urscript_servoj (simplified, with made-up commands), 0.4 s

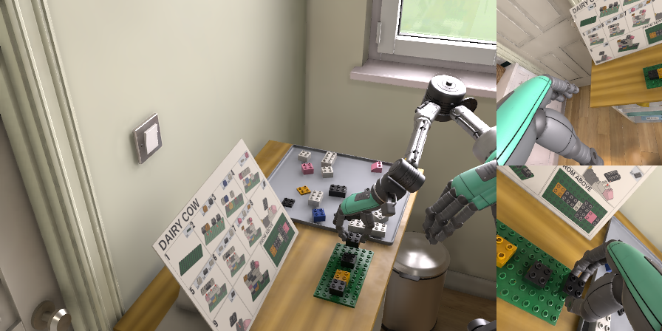R joints -34 111 52 139 64 -82 94, 452 -235 49, 0 -1 -100, 91 -41 0, 27, tips 15 23 124, 24 65 126, 6 65 125, -10 43 56, -22 42 51. L joints 148 43 -70 116 106 -110 76, 349 96 346, 0 0 -100, -100 0 0, 96, tips 15 12 123, 21 -106 124, 4 -106 125, -13 -107 122, -28 -104 102. Torso joints 160. Base. Camera 691 751 909, 1 -84 -54, -100 2 -5
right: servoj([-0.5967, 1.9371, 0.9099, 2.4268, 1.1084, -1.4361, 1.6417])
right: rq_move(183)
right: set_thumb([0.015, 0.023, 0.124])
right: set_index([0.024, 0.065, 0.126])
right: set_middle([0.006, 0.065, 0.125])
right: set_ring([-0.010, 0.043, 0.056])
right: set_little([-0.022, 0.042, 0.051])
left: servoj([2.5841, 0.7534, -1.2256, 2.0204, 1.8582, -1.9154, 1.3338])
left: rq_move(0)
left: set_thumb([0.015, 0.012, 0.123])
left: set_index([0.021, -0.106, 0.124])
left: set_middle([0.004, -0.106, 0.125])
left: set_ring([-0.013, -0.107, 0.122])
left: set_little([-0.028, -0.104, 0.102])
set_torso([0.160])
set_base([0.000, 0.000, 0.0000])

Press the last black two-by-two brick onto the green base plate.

right: servoj([-0.6220, 1.9713, 0.8951, 2.4272, 1.0835, -1.4310, 1.7009])
right: rq_move(222)
right: set_thumb([0.016, 0.034, 0.122])
right: set_index([0.023, 0.059, 0.124])
right: set_middle([0.006, 0.060, 0.123])
left: servoj([2.5833, 0.7559, -1.2250, 2.0212, 1.8587, -1.9147, 1.3331])
set_base([0.000, 0.000, -0.0002])
